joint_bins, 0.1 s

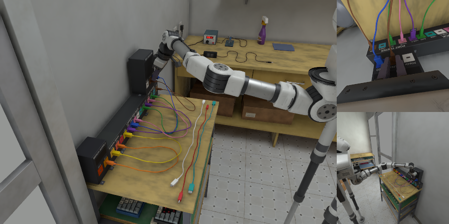R joints -11 100 88 62 -80 -82 -52, 929 -230 163, 39 0 -92, 0 100 0, 17. Torso joints 577. Base. Camera 525 847 721, 25 -79 -56, -96 -29 -2

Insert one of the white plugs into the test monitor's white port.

122 129 125 142 125 128 133 55 128 128 128 128
